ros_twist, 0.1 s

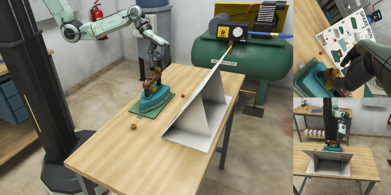R 646 -44 1001, -6 -36 -93, 98 -18 1, 21, tips 19 28 149, 20 85 150, 8 52 89, -14 48 79. Base. Camera 810 -1003 1433, -20 82 -54, 98 20 -7

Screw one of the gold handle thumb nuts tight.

twist: {linear: {x: -0.004, y: -0.004, z: 0.027}, angular: {x: 0.31, y: -0.04, z: 0.58}}
gripper: {position: 0.021}
thumb: {thumb_x: 0.000, thumb_y: 0.000, thumb_z: 0.000}
index: {index_x: 0.000, index_y: 0.000, index_z: 0.000}
middle: {middle_x: -0.001, middle_y: 0.006, middle_z: 0.010}
ring: {ring_x: 0.000, ring_y: 0.000, ring_z: 0.000}
cmd_vel: {linear: {x: 0.000, y: 0.000}, angular: {z: 0.00}}
